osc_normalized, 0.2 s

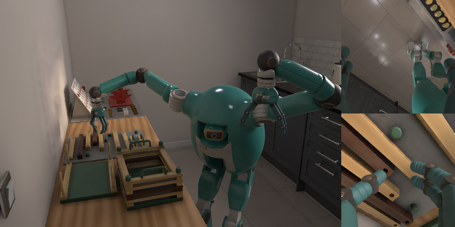R 239 -701 903, 0 2 -100, -9 100 2, 34, tips 0 -26 146, 12 25 147, -12 25 147. L 399 313 1169, 0 0 -100, 0 -100 0, 126, tips 0 75 145, 12 -74 147, -12 -74 147. Base. Camera 1425 591 1552, -80 -52 -31, -54 84 -2

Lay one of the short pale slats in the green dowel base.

[0.026, 0.030, 0.002, -0.003, 0.006, 0.232, 0.47, 0.000, 0.000, 0.000, 0.000, 0.000, 0.000, 0.000, 0.000, 0.000, 0.000, 0.000, 0.000, 0.000, 0.000, 0.000, -1.00, 0.000, 0.000, 0.000, 0.000, 0.000, 0.000, 0.000, 0.000, 0.000, 0.000, 0.000, 0.000]
